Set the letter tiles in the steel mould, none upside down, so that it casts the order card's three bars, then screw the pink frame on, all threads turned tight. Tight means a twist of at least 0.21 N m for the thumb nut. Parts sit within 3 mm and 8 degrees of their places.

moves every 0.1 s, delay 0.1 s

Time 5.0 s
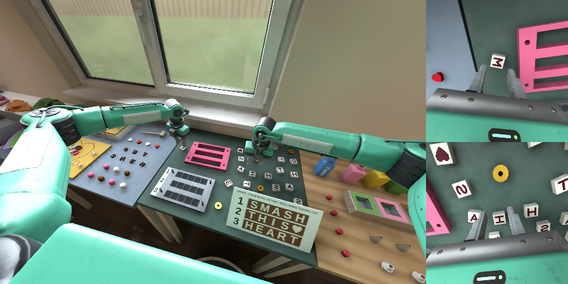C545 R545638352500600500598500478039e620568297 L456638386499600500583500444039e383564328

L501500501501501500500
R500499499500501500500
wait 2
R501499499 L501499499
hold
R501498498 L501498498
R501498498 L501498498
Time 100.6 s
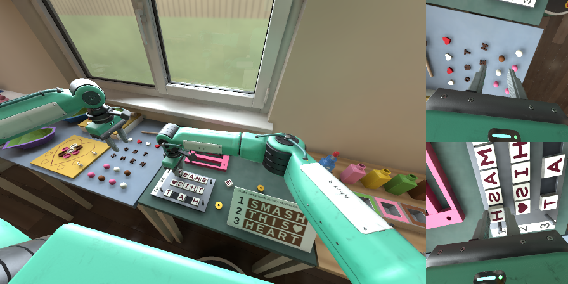C545 R458640343500600500471500404027e548577315 L407603348500600500470500405040e345556279

R500508499
hold
R501502499
R501500499
hold
R501500499500500500510
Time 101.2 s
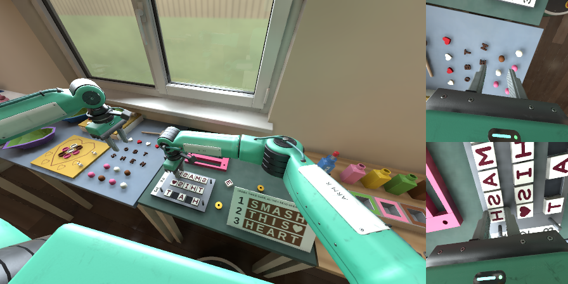C545 R458643343500600500471500404027e548579315 L407603348500600500470500405040e345556279

hold
hold
hold
R501498499
R501491499
R503483500501502500503
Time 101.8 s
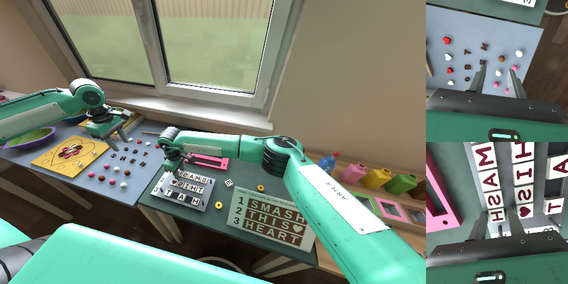C545 R459643343500600500471500404037e548579315 L407603348500600500470500405040e345555279

R515478502501508501500
R530477506501515503500
R548482512502519504500
R560488515502521504500
R566494517502521504500
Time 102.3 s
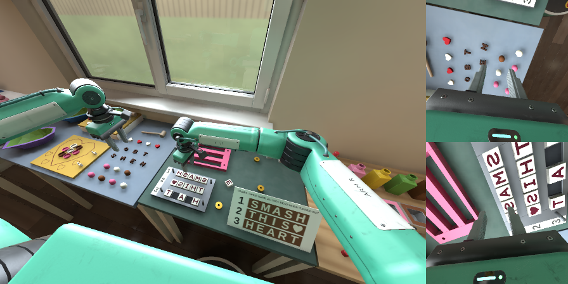C545 R473634347496600503451500413040e561575317 L407603348500600500470500405040e345555279

R566496517503520503500
R567499516503519502500
R567500516503518502500
R567502517503518503500
R567502517503518502500
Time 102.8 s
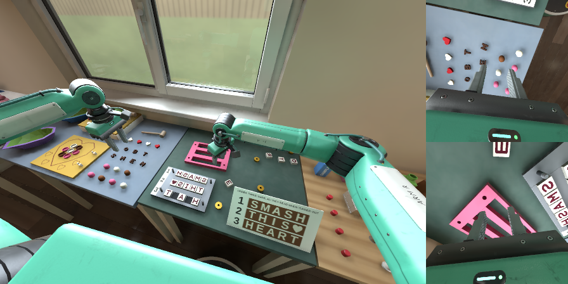C545 R507633356492599510424500435040e593574311 L407603348500600500470500405040e345556279

R567503517503518502500
R566503516503519502500
R566504516503519501500
R566503517504519501500
R567504517504519501500
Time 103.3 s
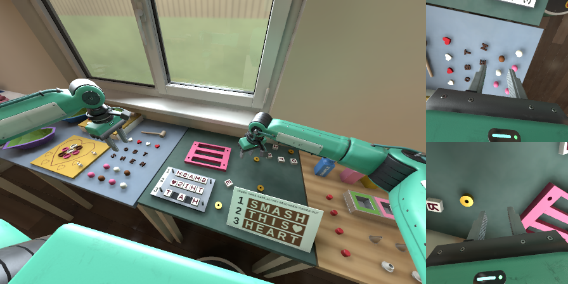C545 R541635366493598518407500464040e617576299 L406603348500600500470500405040e345556279

R566504516505520501500
R556504513504519500500
R543502511504516500500
R528501507503513500500
R517500503503510500500
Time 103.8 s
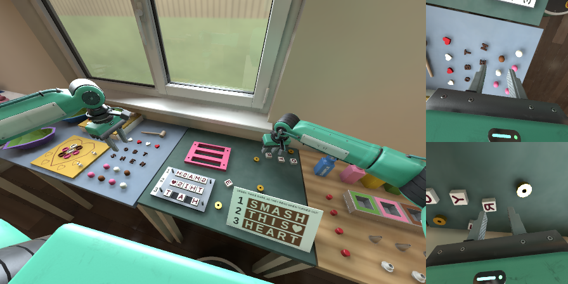C545 R569637374499597526400500496040e629577288 L406603348500600500470500405040e344556279

R507500501502506500500
hold
hold
hold
R500508498
R499517498500499500500
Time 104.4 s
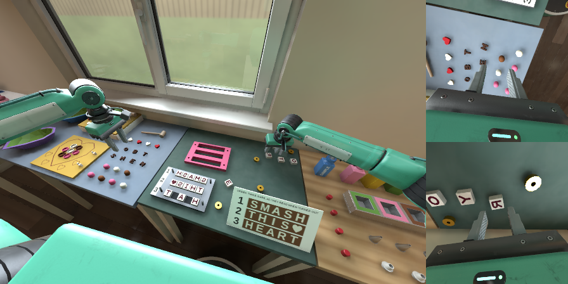C545 R571637375501596528400500503040e631577287 L406603348500600500470500405040e344556279

R499520499
R500515499
R500508499
R500504499500500500477
hold
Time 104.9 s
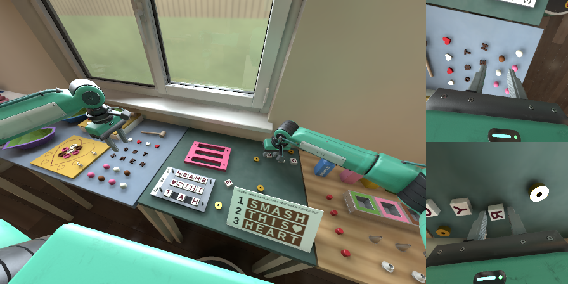C545 R571645374500596528400500502040e630581287 L406603348500600500470500405040e344556279

hold
hold
R501499499
R501492499
R499483498500499500500
R489474493500493500500
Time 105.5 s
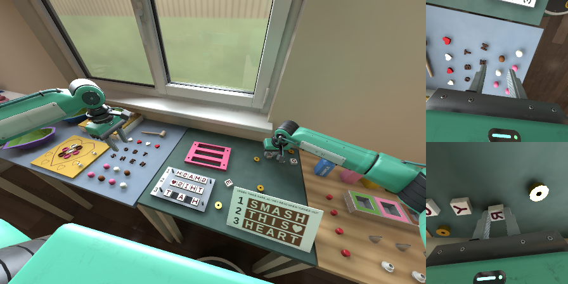C545 R571643374500596528400500502027e630581287 L406603348500600500470500405040e344556279

R477470487500487500500
R461473480500483500500
R449479474500481500500e490491511
R441486470500481500500e486494514
R440490469500481500500e483497516
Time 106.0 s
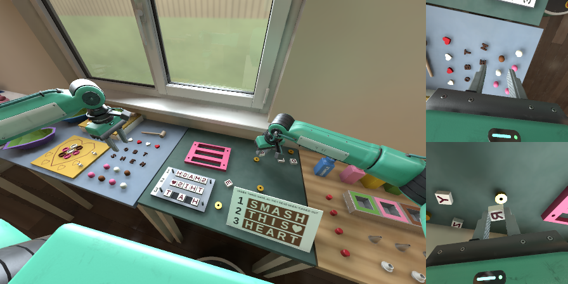C545 R553632365494596527403500476027e629576289 L406604348500600500470500405040e344556279

R440492468499482500500
R440492469499483500500
R439495468500483501500
R439497468500483501500
R440497468500483501500
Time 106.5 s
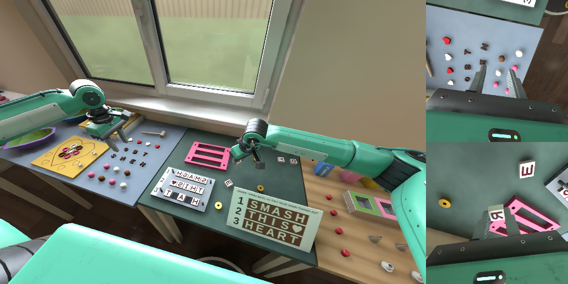C545 R522628349486596524415500447027e617575299 L406604348500600500470500405040e345556279

R440498469500483500500
R440499469500483500500
R440500468500483500500e454501520
R440502468500483501500e451500518
R440503469500482501500e450504515
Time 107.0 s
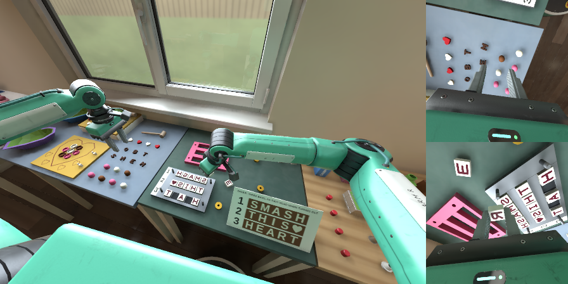C545 R490628333480596518435501424027e597577310 L407604348500600500470500405040e345556279

R440506469500481501500e447507512
R442509470500481500500
R452513474500483500500
R465516480500485501500
R481516488500489501500
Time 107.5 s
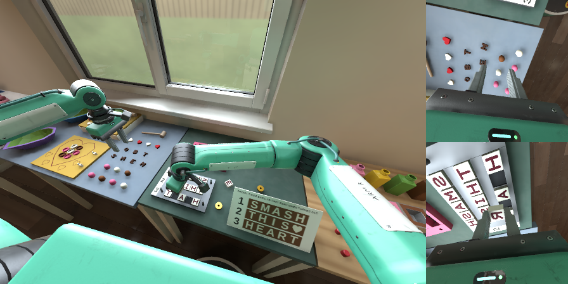C545 R462634318475596510463500407027e571579316 L407604348500600500470500405040e345556279

R492513495500493501500
R499507498
R500502499
hold
hold
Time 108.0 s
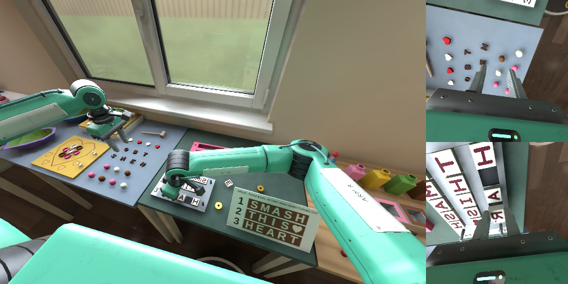C545 R458639316474596508471500404027e566583315 L407604348500600500470500405040e345556279

R501500499
R501503499
R501507499
R501509500
R501509500
R501508499
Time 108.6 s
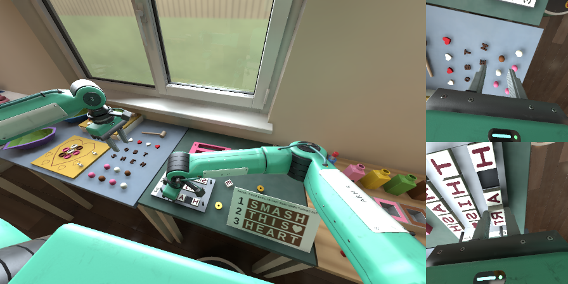C545 R458641316473596508471500404027e566584315 L407604348500600500470500405040e345556279

R501505498
hold
hold
hold
R500501499500500500510
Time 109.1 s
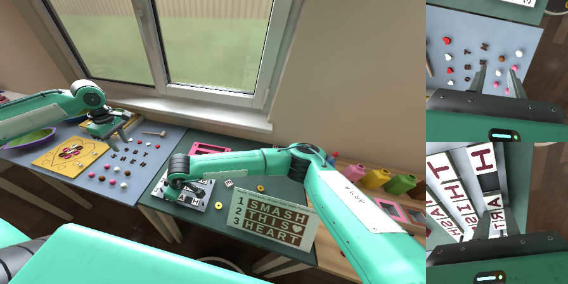C545 R458643316474596508471500404027e566585315 L407604349500600500470500405040e345556279

hold
R501501500
hold
R501500500
R501493500
R502485500500497500500
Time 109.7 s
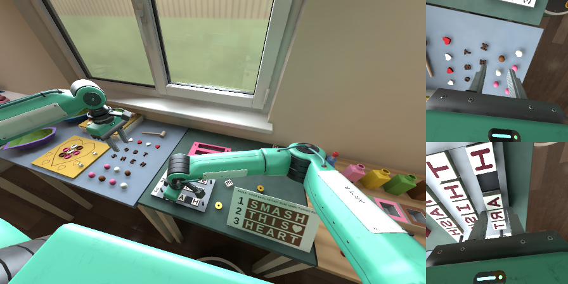C545 R458643316474596508471500404037e566585315 L407604349500600500470500405040e345556279

R508480501500485499503
R516481503500471499500
R529482507499459498500
R539483509500452498500
R545485511500449498500
